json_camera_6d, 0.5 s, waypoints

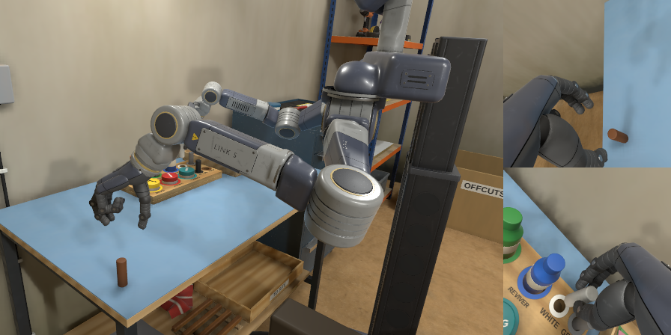R -264 -83 1350, -7 94 33, -93 -18 31, 12, tips 15 31 124, 23 58 125, 6 60 125, -10 43 56, -22 42 51. L -250 103 705, -7 94 33, 98 13 -14, 56, tips 15 -11 124, 24 -82 125, 7 -82 125, -10 -40 66, -21 -39 60. Base. Camera 501, 7 -94 -33
{"right": {"position": [-0.264, -0.083, 1.350], "rotation": [-0.350, 0.291, -0.890, -0.934, -0.175, 0.310], "gripper": 0.012, "thumb": [0.015, 0.031, 0.124], "index": [0.023, 0.058, 0.125], "middle": [0.006, 0.060, 0.125], "ring": [-0.010, 0.043, 0.056], "little": [-0.022, 0.042, 0.051]}, "left": {"position": [-0.250, 0.103, 0.705], "rotation": [0.177, -0.313, 0.933, 0.981, 0.127, -0.144], "gripper": 0.056, "thumb": [0.015, -0.011, 0.124], "index": [0.024, -0.082, 0.125], "middle": [0.007, -0.082, 0.125], "ring": [-0.010, -0.040, 0.066], "little": [-0.021, -0.039, 0.060]}, "base": [0.000, 0.000, 0.000]}

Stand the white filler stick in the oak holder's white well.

{"right": {"position": [-0.266, -0.057, 1.360], "rotation": [-0.350, 0.291, -0.890, -0.934, -0.177, 0.310], "gripper": 0.000, "thumb": [0.015, 0.042, 0.121], "index": [0.023, 0.053, 0.124], "middle": [0.006, 0.054, 0.123], "ring": [-0.011, 0.043, 0.056], "little": [-0.022, 0.042, 0.051]}, "left": {"position": [-0.250, 0.103, 0.704], "rotation": [0.168, -0.314, 0.934, 0.983, 0.121, -0.136], "gripper": 0.056, "thumb": [0.015, -0.012, 0.124], "index": [0.024, -0.082, 0.125], "middle": [0.007, -0.082, 0.125], "ring": [-0.010, -0.040, 0.065], "little": [-0.021, -0.039, 0.060]}, "base": [0.000, 0.000, 0.002]}
